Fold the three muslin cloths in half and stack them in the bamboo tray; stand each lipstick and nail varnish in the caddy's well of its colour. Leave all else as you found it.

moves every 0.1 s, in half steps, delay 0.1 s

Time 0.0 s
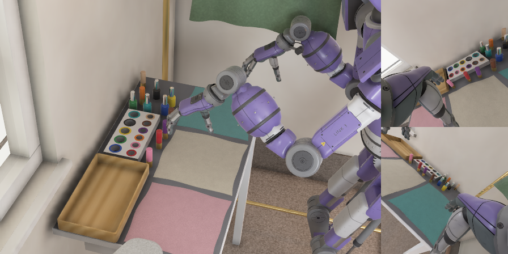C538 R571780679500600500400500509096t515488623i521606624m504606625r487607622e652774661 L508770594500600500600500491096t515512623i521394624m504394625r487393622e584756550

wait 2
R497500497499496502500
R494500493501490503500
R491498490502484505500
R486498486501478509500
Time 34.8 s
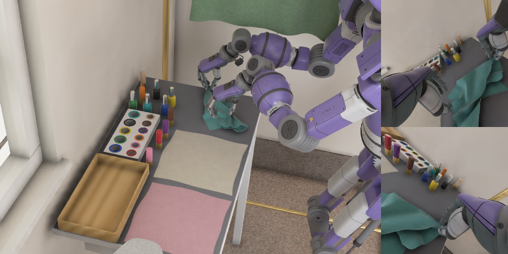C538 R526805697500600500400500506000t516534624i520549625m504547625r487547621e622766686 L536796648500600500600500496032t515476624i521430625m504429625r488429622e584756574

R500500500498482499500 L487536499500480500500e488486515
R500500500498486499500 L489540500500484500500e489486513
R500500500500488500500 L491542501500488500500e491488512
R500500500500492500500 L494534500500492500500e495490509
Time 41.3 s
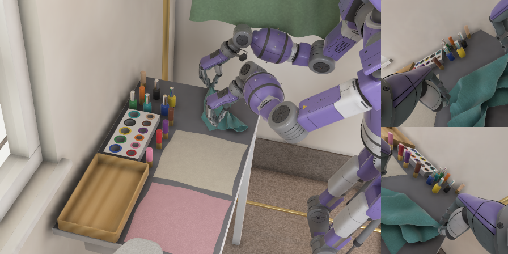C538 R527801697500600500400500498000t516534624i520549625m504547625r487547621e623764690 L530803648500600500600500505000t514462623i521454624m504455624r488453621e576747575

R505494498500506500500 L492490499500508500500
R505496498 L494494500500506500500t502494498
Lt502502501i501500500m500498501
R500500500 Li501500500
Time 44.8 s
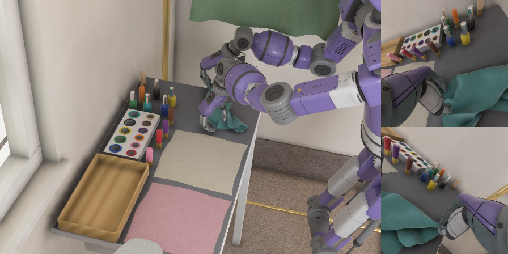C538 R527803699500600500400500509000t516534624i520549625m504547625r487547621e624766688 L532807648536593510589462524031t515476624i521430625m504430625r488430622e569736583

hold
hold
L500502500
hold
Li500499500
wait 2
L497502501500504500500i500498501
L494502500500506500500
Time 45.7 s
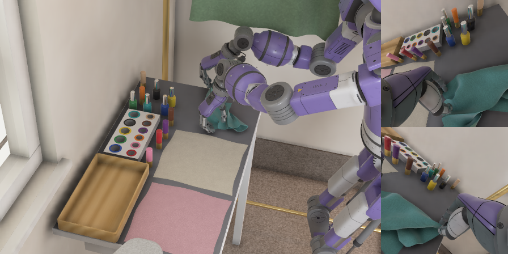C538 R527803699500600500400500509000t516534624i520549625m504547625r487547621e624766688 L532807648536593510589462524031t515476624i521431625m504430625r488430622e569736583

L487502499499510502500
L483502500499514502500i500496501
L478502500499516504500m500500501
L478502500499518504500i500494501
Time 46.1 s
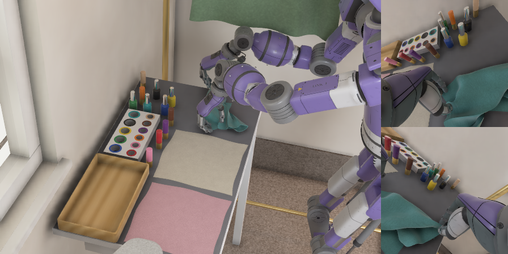C538 R527803699500600500400500509000t516534624i520549625m504547625r487547621e624766688 L530807648536593507591463518030t515476624i521433625m504430625r488430622e569736583

L478504500500520504500
L478504500500520506500i500493501
L481502499501518509500m500498500
L481502499501518509500i500492501
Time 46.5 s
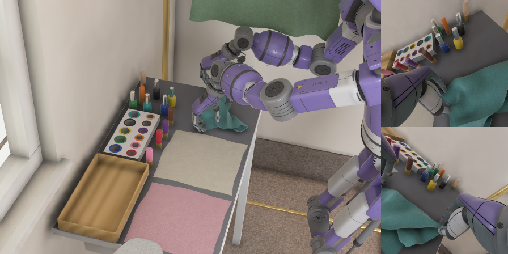C538 R527803699500600500400500509000t516534624i520549625m504547625r487547621e624766688 L526807648534594503594466507029t515476624i521433625m504432625r488430622e569734584

L481504499501518509500i501492501
L483504500500518511500
L485504501500516511500i501492501
L487502499499514508500
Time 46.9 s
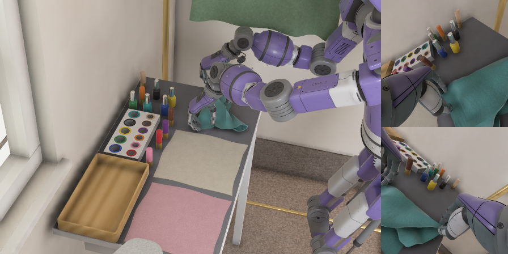C538 R527803699500600500400500509000t516534624i520549625m504547625r487547621e624766688 L522807648527596498596473493030t515476624i521432625m504430625r488430622e568734583

L491502501500510504500i500491501
L494504500501506503500
hold
L498504499499502502500
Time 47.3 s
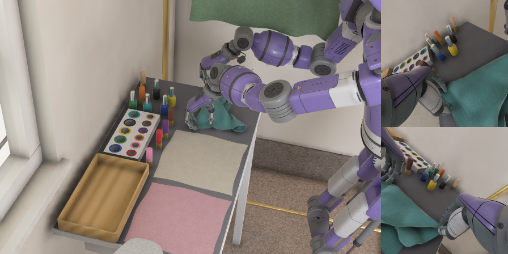C538 R527803699500600500400500509000t516534624i520549625m504547625r487547621e624766688 L520807648523597496596476486031t515476624i521430625m504430625r488430622e568734582

Lm500501500
Li501492502
hold
L498504499499496502500
L500506500500494504500m500499500
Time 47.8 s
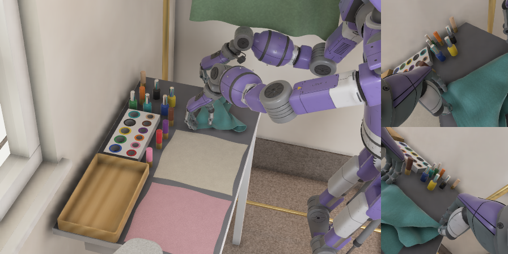C538 R527803699500600500400500509000t516534624i520549625m504547625r487547621e624766688 L520808648522597496596478484031t515476624i521431625m504431625r488430622e568734582

L502506501501492509500
L504508500501490513500
L504508501502488518500
L506508502501486520500i501491501
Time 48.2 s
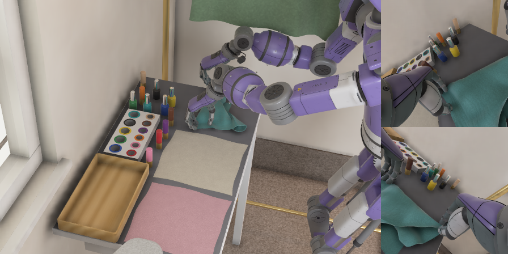C538 R527803699500600500400500509000t516534624i520549625m504547625r487547621e624766688 L520808649516599498598484489031t515476624i521431626m504430625r488430622e568736581

L506508502502486518500
L504506501501488515500i501491501
L502506501500492511500
L502506501501494509500i500492500
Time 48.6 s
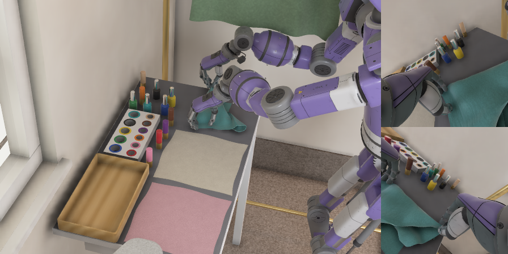C538 R527803699500600500400500509000t516534624i520549625m504547625r487547621e624766688 L520808649504600500600495497032t515476624i521430626m504430625r488430622e570738580

L502506501500496504500i500494500
L500506500
Li500498500
Lt501497500i499500500r500503500
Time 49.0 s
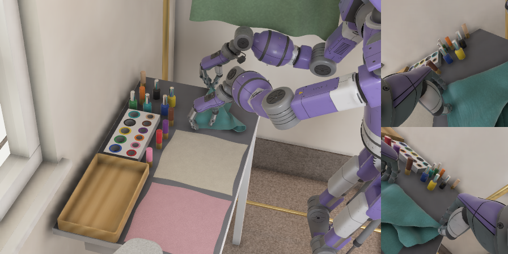C538 R527803699500600500400500509000t516534624i520549625m504547625r487547621e624766688 L521809649499600500600501500034t515476624i521424626m504430625r488430622e570739581

L501506498t501493499i499504500m500502500
Lt501490498i500506499m500503499
Li500507499
Lt500496499r500502500
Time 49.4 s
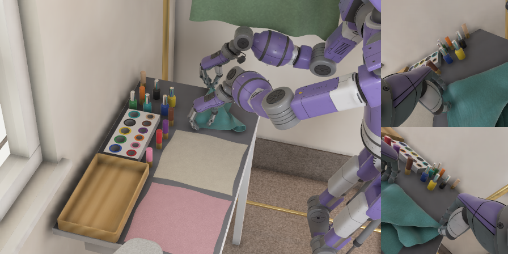C538 R527803699500600500400500509000t516534624i520549625m504547625r487547621e624766688 L520809649499600500600501500025t515469623i521426626m504432625r488433622e570739581

Lt500501500i499504499
L504506500t500497499i499506499m500502500
L503508499t501493498i499508499m500503500
Li500508499
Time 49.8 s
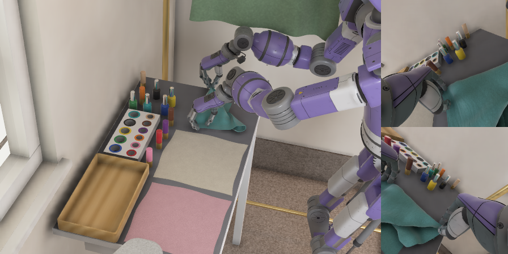C538 R527803699500600500400500509000t516534624i520549625m504547625r487547621e624766688 L520809649499600500600501500022t515467623i521428625m504433624r488434622e571739581

Lt500494499i500508499m500502500r500501500
Li500508499m500502500r500502500
L500500500500500500500t499508503i500499500m500502501r500504500
Lt499506503m500503501r500505500
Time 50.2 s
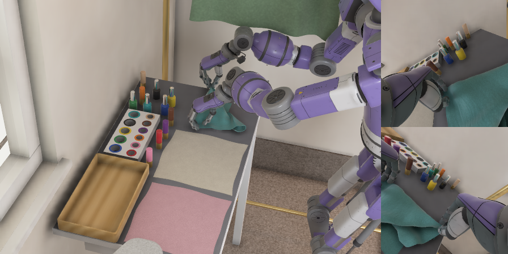C538 R527803699500600500400500509000t516534624i520549625m504547625r487547621e624766688 L520809649498600500600502500012t516460621i521430625m504436624r488435622e571739581

Lm500504501r500505500
Lt500500501m500505500r500505500
Lt500498501m500506500r500505500
Lt500497500i500499500m500506499r500505500
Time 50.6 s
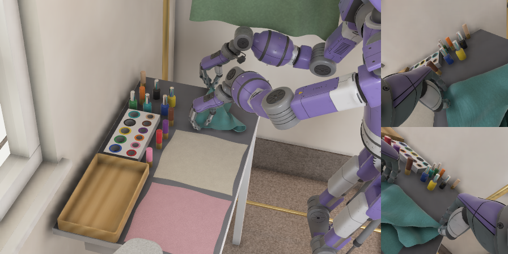C538 R527803699500600500400500509000t516534624i520549625m504547625r487547621e624766688 L520809649498600500600502500016t515465624i521429625m504440626r488442622e570739581

L502504501t500496500m500506499r500505500
Lt500495500m500506500r500505500
L500506500m500505500r500506500
Lt500495500i500499500m500505500r500506500
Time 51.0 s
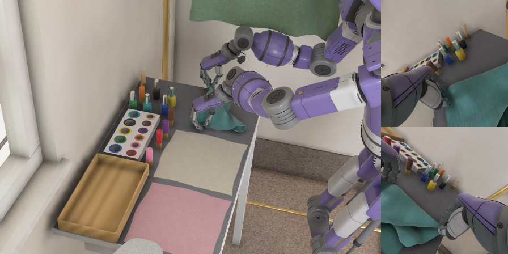C538 R527803699500600500400500509000t516534624i520549625m504547625r487547621e624766688 L520809649498600500600502500011t515463625i521428625m504446626r488448622e571739581

Lt501493499m500506499
Lt501493498i500501500m500503499r500492500
Lt501488496i500505500m501504498
Lt501484494i500508499m501505497
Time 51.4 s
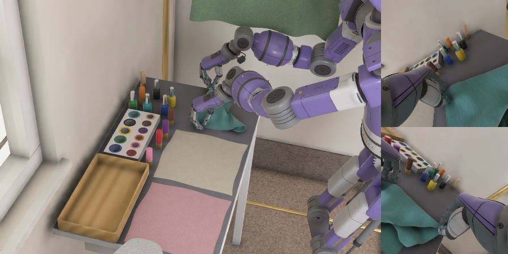C538 R527803699500600500400500509000t516534624i520549625m504547625r487547621e624766688 L520809650498600500600502500007t515460625i521428625m503447626r487449622e571739581

Lm501506497
Lt501486495i500505499
Lr500501500
hold
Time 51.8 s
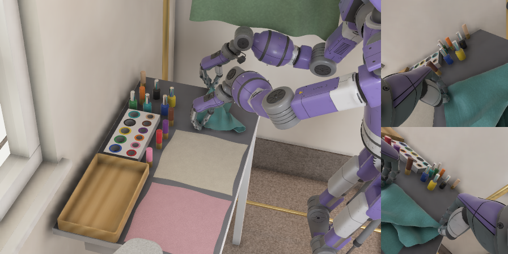C538 R527803699500600500400500509000t516534624i520549625m504547625r487547621e624766688 L520809649498600500600502500000t517453623i521436624m504446626r487443622e571739581

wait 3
Lm500507498
hold
hold
Lm501506498
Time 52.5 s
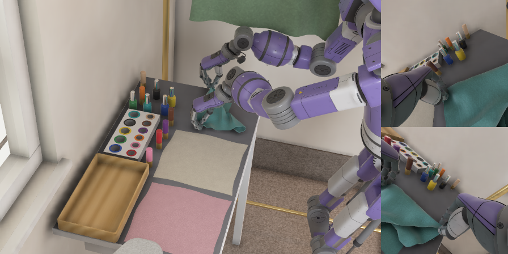C538 R527803699500600500400500509000t516534624i520549625m504547625r487547621e624766688 L519809649498600500600502500000t517448621i521436624m503449625r487445622e571739581

hold
L503506499
L500500500500500500500t498508504i500500502m500499501r500505500
Lt498506504i500501502r500506500
Li500503501r500506499
Li500506500m500499500r500505499
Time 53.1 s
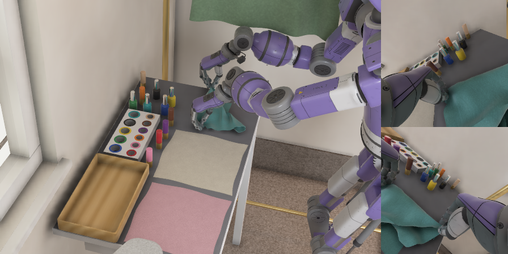C538 R527803699500600500400500509000t516534624i520549625m504547625r487547621e624766688 L519809649498600500600502500000t516450623i521436625m504451625r487447622e571739581

Li500507499
Li500508499
Li500508499
hold
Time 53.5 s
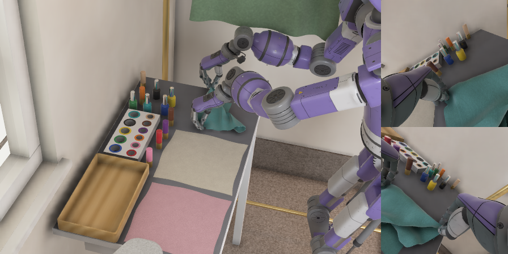C538 R527803699500600500400500509000t516534624i520549625m504547625r487547621e624766688 L519809649498600500600502500000t516452624i521440626m504451625r487453621e570739581

Li500507499
Lt499495498i499507497m500501499
Lt500489496i499509496m500503499
Lt500486494i499511495m500504498
hold
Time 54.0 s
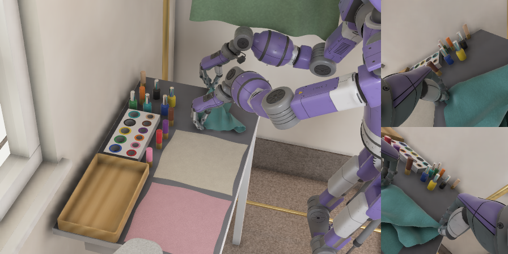C538 R527803699500600500400500509000t516534624i520549625m504547625r487547621e624766688 L519809649498600500600502500000t516451624i521442626m504451625r487453621e570739581

Li499511496
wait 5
L502496501
L502490501501502498500
L500484500499504497500
L500484500499504497500
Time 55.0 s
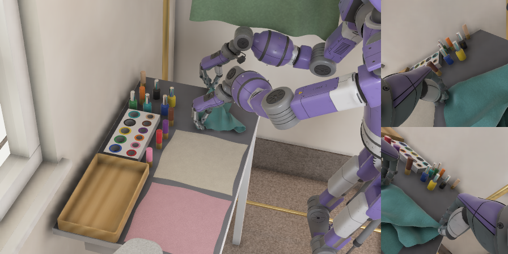C538 R527803699500600500400500509000t516534624i520549625m504547625r487547621e624766688 L520808649498600500600502500000t515450623i521442626m504452624r487453621e570739580

L502484501501504498500
L500486500501504498500
L500492500t500502500i499504499m500498500r500498500
Lt500505500r500496500
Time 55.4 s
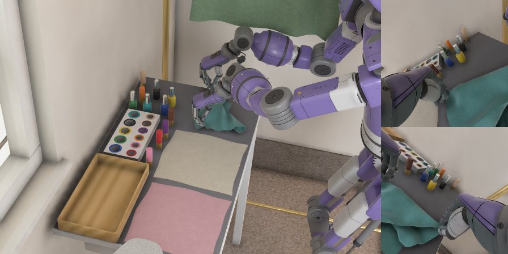C538 R527803699500600500400500509000t516534624i520549625m504547625r487547621e624766688 L520805649500600500600500497000t515450623i521442626m504452624r487453621e569737579

Lt500504500m500499501
Lt500498498i500507498m501500500
L500500500t500499500i500504499m500499501
L504500501t499506501i500498500m500492501r500493501
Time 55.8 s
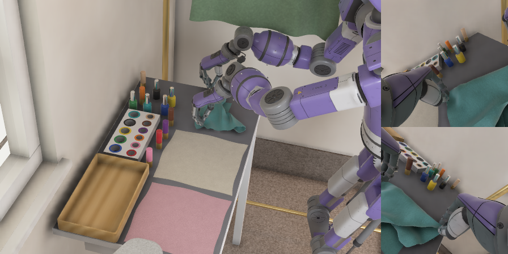C538 R527803699500600500400500509000t516534624i520549625m504547625r487547621e624766688 L520804649500600500600500496000t516454623i521443626m504452624r487449621e569737579

L507500503500502500500t499520502i500489500m499479503r500486501
L514502503t499527501i500485500m499476502r500476500
L516502504499504502500t500524500i500483500m500480500r500482500
L516504504499506502500i500488500r500488499
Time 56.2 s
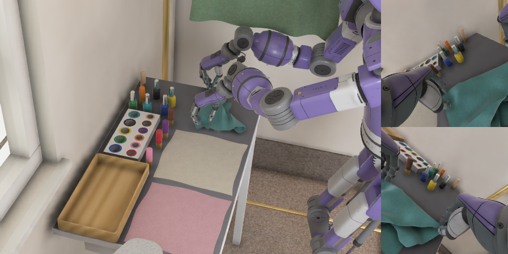C538 R527803699500600500400500509000t516534624i520549625m504547625r487547621e624766688 L521804650500600500600500496021t515470625i521434626m503434627r487435622e569738578

L513504505499506502500m501495499r500495500
L509506504
L506508502502502501500
L502512501
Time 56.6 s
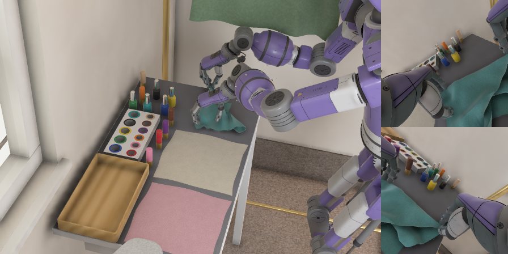C538 R527803699500600500400500509000t516534624i520549625m504547625r487547621e624766688 L524805651498600500600502492046t515484624i521423626m504423625r487423622e569739578

L501514498
L498510499
L500508500
hold
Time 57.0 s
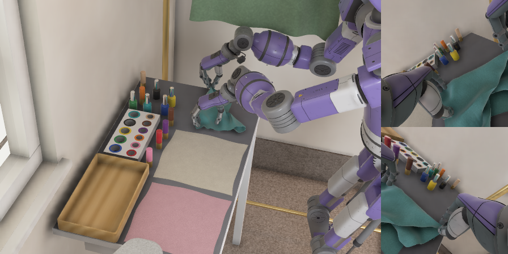C538 R527803699500600500400500509000t516534624i520549625m504547625r487547621e624766688 L524807651498600500600502492046t515484624i521423626m504423625r487423622e570740578

L500502500
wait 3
L500502500
L500506500
L500508500
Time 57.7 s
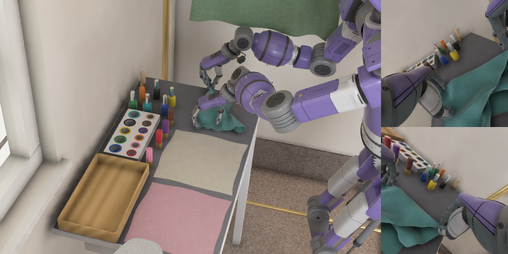C538 R527803699500600500400500509000t516534624i520549625m504547625r487547621e624766688 L524808651498600500600502492046t515484624i521423626m504423625r487423622e570740578

L500506500
L500506500
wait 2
Lt500499500
Li500500499
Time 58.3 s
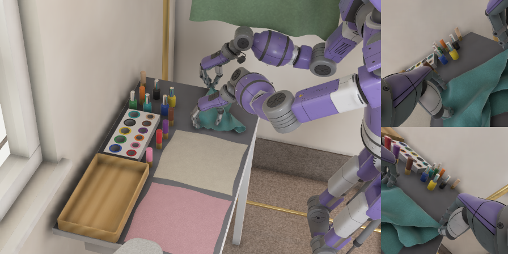C538 R527803699500600500400500509000t516534624i520549625m504547625r487547621e624766688 L524809651498600500600502492046t515484624i521423626m504423625r487423622e571740578

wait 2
Lm500499500
Lt500497500i500502500m500502500r500503500
Lt500495500i500504500m500505500r500506500
hold
L501506498i500504501m500505500r500506500
Lt501495500i500503501m500505500r500506500
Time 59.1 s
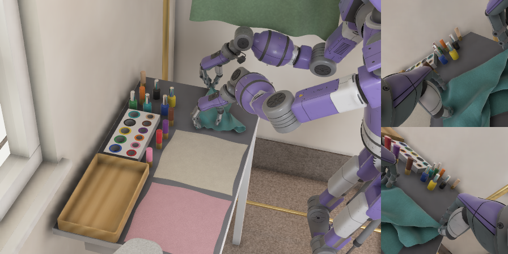C538 R527803699500600500400500509000t516534624i520549625m504547625r487547621e624766688 L524809651499600500600501492042t514483624i521426625m504426625r487428622e571740578

Lt501495500i500504500m500505500r500506500
Lt501499500i500506500m500505500r500506500
Li500506500m500505500r500506500
Li500505500m500505500r500506500
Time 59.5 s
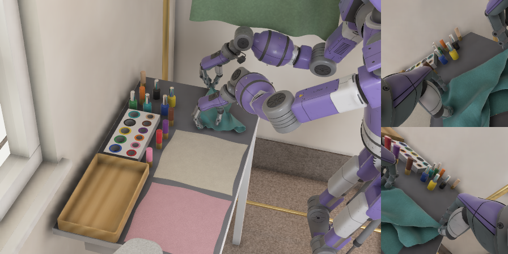C538 R527803699500600500400500509000t516534624i520549625m504547625r487547621e624766688 L524809651498600501600502492038t514483625i521430625m504431626r487435622e571740578

L501506498i500507500m500506500r500506500
Li500507500m500506500r500506500
L503506499i500508499m500506499r500506500
Li500503499m500506499r500506500
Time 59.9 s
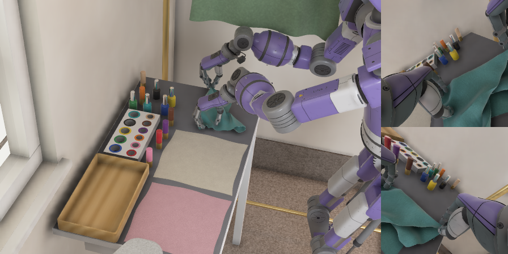C538 R527803699500600500400500509000t516534624i520549625m504547625r487547621e624766688 L524809651498600501600502492033t515483624i521433627m504436626r487443622e571740578

Lm500506500r500506500
Lm500505500r500506499
Lm500506500r500505499
Lt500496500i499503499m500502499r500497500
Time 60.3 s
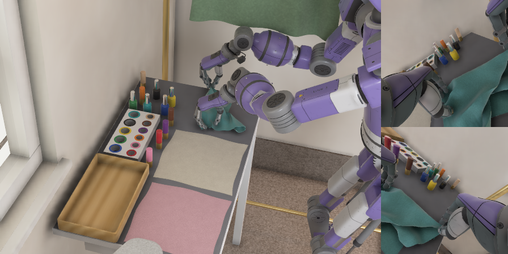C538 R527803699500600500400500509000t516534624i520549625m504547625r487547621e624766688 L524809651498600501600502492029t515482624i522435626m504441626r487450622e571740578

Lt501486498i499508498m500505498r500494500
Lt501476495i499513496m500507496r500495500
Lt502471492i500514495m500509496
Lt502478493i500511496m500507497r500501500
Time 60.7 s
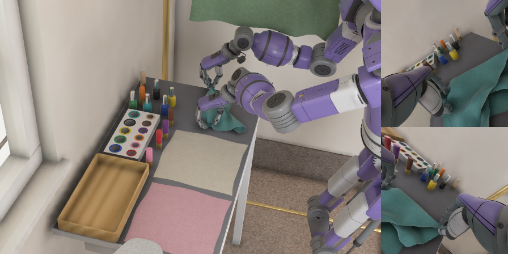C538 R527803699500600500400500509000t516534624i520549625m504547625r487547621e624766688 L524809651498600500600502491013t515472623i521443624m504446624r487447621e571740578

L500504500i500508498m501506499r500503500
Lt501486496i499509498m501506499r500504500
L500506500t501485495i499510497m501506499
Lt501483494i499511496m500508498r500504500
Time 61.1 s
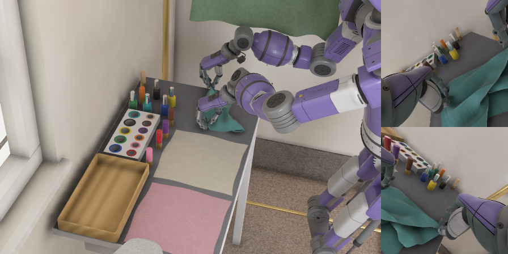C538 R527803699500600500400500509000t516534624i520549625m504547625r487547621e624766688 L524809651498600500600502492000t516463621i521447623m504450623r487448622e571740578

L502506501t501482493i499512495m500509497
hold
Lt502480493i499512496m501509497
hold
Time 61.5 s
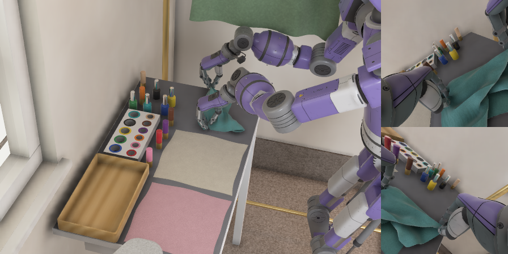C538 R527803699500600500400500509000t516534624i520549625m504547625r487547621e624766688 L524809651498600500600502491000t516464622i520448624m503451624r487453622e571740579

L503506499t502479492i500513495
Lt502478491i499514494m502509496
Lt502477491
L504506500
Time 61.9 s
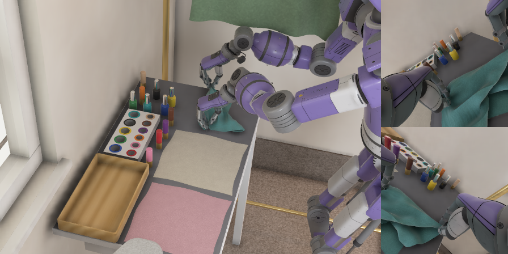C538 R527803699500600500400500509000t516534624i520549625m504547625r487547621e624766688 L524809651498600500600502492000t516465623i521449625m504452625r487453622e571740578

hold
hold
L503504503
hold
hold
L503506503
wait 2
R500500500t501513496i500491497m500496498 L503500503t501480493i502511496m498508496
